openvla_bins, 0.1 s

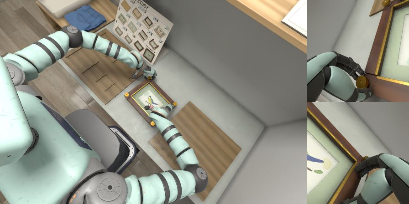R 71 59 865, -8 35 93, 74 -61 29, 60, tips 11 3 104, 20 76 105, 5 73 104. L -26 -157 933, -9 35 93, -99 6 -12, 29, tips 13 -19 105, 20 -60 105, 4 -60 105. Base. Camera 871, 8 -35 -93

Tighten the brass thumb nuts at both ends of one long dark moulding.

128 128 128 128 128 128 191 128 128 128 128 128 128 128 128 128 128 128 128 129 125 119 46 128 128 128 128 130 128 128 133 128 128 128 128
